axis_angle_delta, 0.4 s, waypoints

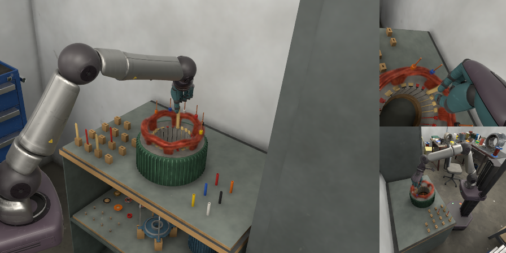R 615 177 233, 3 2 -100, 46 89 3, 0, tips 15 37 124, 16 56 126, 6 43 74, -10 40 66, -21 40 59. Base. Camera 18 -918 951, 43 72 -54, 88 -47 7

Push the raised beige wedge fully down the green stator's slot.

position: -0.2 -0.2 -3.3; rotation: -0.38 0.00 0.93 3.9; thumb: 0.0 0.1 0.0; index: 0.0 0.0 0.0; middle: 0.0 0.0 0.0; ring: 0.0 0.0 0.0; little: 0.0 -0.1 0.1
